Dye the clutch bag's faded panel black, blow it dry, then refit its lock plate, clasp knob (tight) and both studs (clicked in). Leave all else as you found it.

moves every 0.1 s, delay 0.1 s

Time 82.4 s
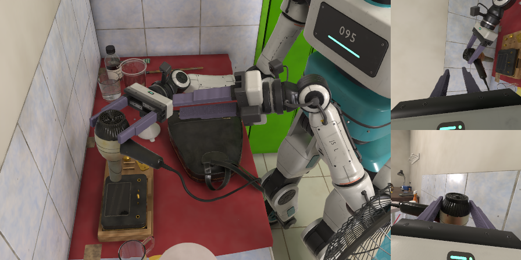C546 R450664406441489420419501559081e553695492 L493636396403523510525593525040e598679364

hold
hold
hold
hold
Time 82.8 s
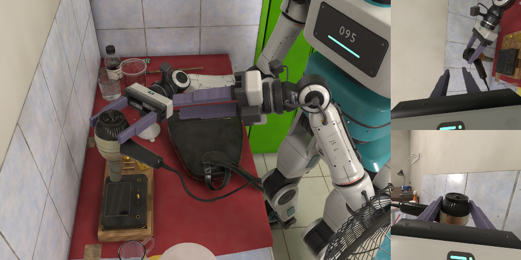C546 R450664406441489420419501559081e553695492 L493636396403523510525593525040e598679364

hold
hold
hold
hold
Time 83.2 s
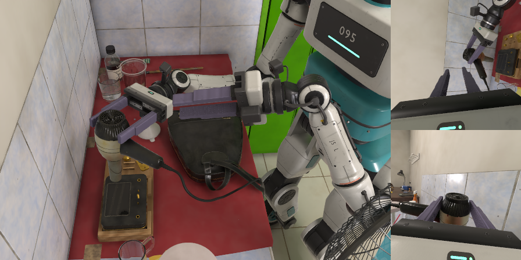C546 R450664406441489420419501559081e553695492 L493636396403523510525593525040e598679364

hold
hold
hold
hold
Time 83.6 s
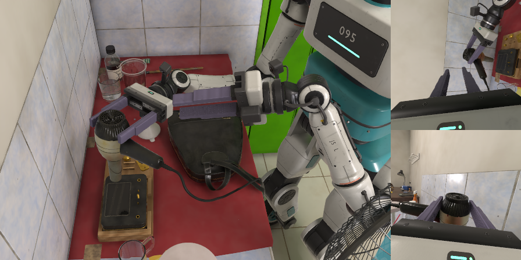C546 R450664406441489420419501559081e553695492 L493636396403523510525593525040e598679364

hold
hold
hold
hold
